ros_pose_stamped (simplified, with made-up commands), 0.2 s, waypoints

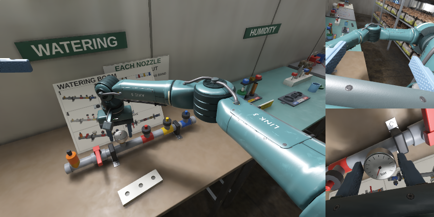R 547 17 112, 1 -1 -100, 0 100 -1, 60. L 362 141 449, -8 -99 -7, -100 8 0, 110. Base. Camera 113 -24 549, 77 -22 -60, -28 -96 0
right_pose: {position: {x: 0.5466, y: 0.0165, z: 0.1118}, orientation: {x: 0.000, y: 1.000, z: -0.005, w: 0.004}}
right_gripper: {position: 0.0597}
left_pose: {position: {x: 0.3620, y: 0.1409, z: 0.4490}, orientation: {x: 0.496, y: -0.537, z: 0.462, w: 0.501}}
left_gripper: {position: 0.1100}
base: {forward: 0.0000, left: 0.0000, turn_left: 0.000}

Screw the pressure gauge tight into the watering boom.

right_pose: {position: {x: 0.5466, y: 0.0165, z: 0.1117}, orientation: {x: 0.000, y: 1.000, z: -0.005, w: 0.004}}
right_gripper: {position: 0.0463}
base: {forward: 0.0001, left: 0.0002, turn_left: 0.000}
